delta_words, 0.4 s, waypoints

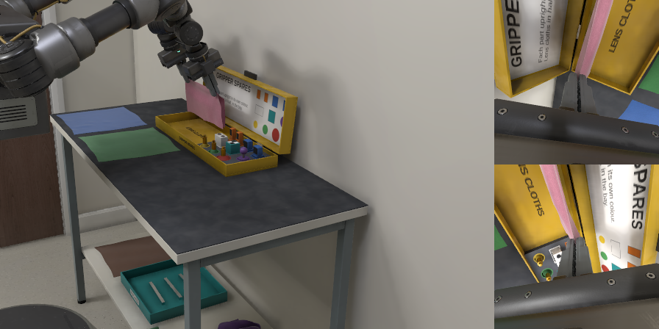R -92 467 1812, 35 91 21, 79 -41 45, 2. L -189 467 1982, 36 91 21, -79 41 -45, 2. Base. Camera 1436, 1 36 93, 100 -2 0

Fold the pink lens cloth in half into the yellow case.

R right 2 away 1 tipaway 0 close 1 L right 2 up 1 away 1 tipaway 0 close 1 B500500500
